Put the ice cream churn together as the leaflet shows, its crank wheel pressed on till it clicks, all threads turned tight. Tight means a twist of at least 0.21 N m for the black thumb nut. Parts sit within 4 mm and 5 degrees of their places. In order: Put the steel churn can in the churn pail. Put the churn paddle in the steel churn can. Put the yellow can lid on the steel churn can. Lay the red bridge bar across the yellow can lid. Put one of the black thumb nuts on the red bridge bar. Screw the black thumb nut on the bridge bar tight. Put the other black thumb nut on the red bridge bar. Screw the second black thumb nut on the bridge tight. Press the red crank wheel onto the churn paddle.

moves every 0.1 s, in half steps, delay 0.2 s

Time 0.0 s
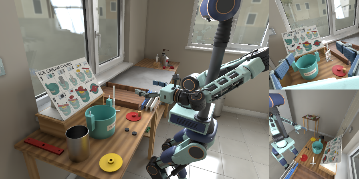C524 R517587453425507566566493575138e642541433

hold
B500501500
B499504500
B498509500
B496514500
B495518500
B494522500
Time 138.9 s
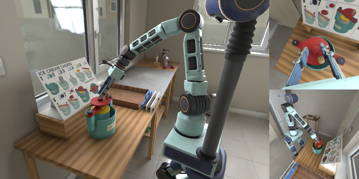C524 R458603471447584486475500597051e562505441

R527434507500500500506
R520456504
R512472503
R506488502
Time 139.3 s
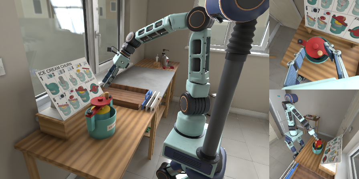C524 R463589472447584486475500597069e566503429

hold
hold
R500500500
hold
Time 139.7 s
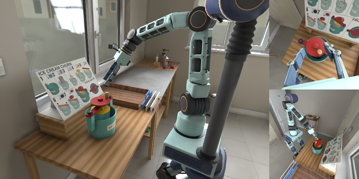C524 R464587473447584486475500597069e566502428

hold
hold
hold
hold
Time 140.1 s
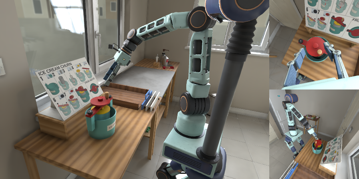C524 R464587472447584486475500597069e566502428

hold
hold
hold
hold
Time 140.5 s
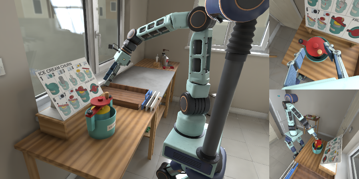C524 R464587472447584486475500597069e566502428

done
